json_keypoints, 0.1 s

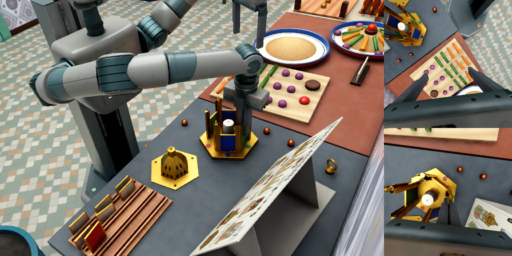R 654 77 75, 0 0 -100, 100 9 0, 3. L 482 340 241, 0 0 -100, -94 34 0, 128. Base. Camera 1076 -572 794, -53 52 -67, 75 66 -8
{"right": {"points": [654.0, 77.4, 195.5, 642.4, 76.5, 75.5, 665.2, 78.5, 75.5]}, "left": {"points": [481.9, 339.7, 361.4, 411.9, 365.1, 241.7, 551.1, 314.9, 241.1]}, "base": [0.0, 0.0, 0.000]}

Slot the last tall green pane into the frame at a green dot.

{"right": {"points": [654.7, 77.1, 195.4, 637.6, 75.7, 75.5, 671.3, 78.6, 75.4]}, "left": {"points": [482.1, 339.6, 361.4, 412.0, 365.0, 241.7, 551.2, 314.7, 241.0]}, "base": [-0.1, 0.1, 0.000]}
